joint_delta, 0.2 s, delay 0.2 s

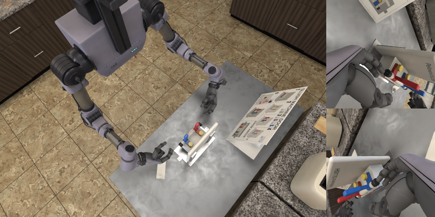R joints -4 11 105 67 -70 67, 448 -120 1011, -1 100 0, 66 0 -75, 45, tips 15 16 124, 23 77 126, 5 77 125, -11 40 66, -27 38 59. L joints -3 24 102 78 -70 71, 447 189 1011, 1 -100 0, -57 0 82, 45, tips 15 -17 124, 23 -77 125, 5 -77 125, -11 -40 66, -27 -38 59. Torso joints 619. Base. Camera 643 -246 2010, -34 25 -91, 71 70 -7

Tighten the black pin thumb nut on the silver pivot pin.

done
